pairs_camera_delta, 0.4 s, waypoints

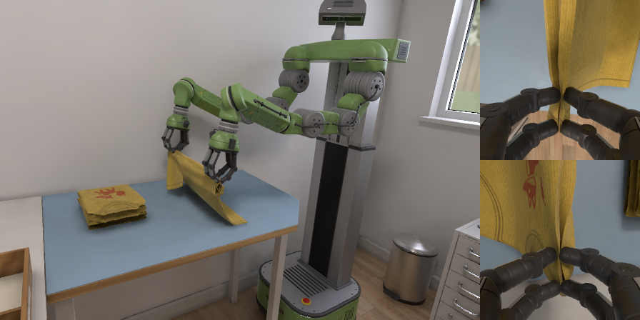R -275 -41 1241, -22 96 16, -81 -9 -58, 0, tips 18 -10 144, 18 7 142, -18 8 143, -18 -6 143. L -72 57 943, -22 96 16, 81 9 58, 0, tips 18 10 143, 18 -7 142, -18 -8 143, -18 8 143. Base. Camera 1282, 7 -96 -27

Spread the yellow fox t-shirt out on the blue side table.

R: position x=-13 y=-47 z=-23 rotation rx=-1.9 ry=-1.1 rz=+3.2 grip=-1 thumb thumb_x=+0 thumb_y=+28 thumb_z=-17 index index_x=+0 index_y=-35 index_z=-26 middle middle_x=+0 middle_y=-37 middle_z=-27 ring ring_x=+0 ring_y=+36 ring_z=-26 | L: position x=-12 y=-46 z=-24 rotation rx=-1.7 ry=-1.0 rz=+3.3 grip=-1 thumb thumb_x=+0 thumb_y=-26 thumb_z=-16 index index_x=+0 index_y=+35 index_z=-25 middle middle_x=+0 middle_y=+38 middle_z=-28 ring ring_x=+0 ring_y=-37 ring_z=-26 | base forward=+0 left=+0 turn_left=+0.0
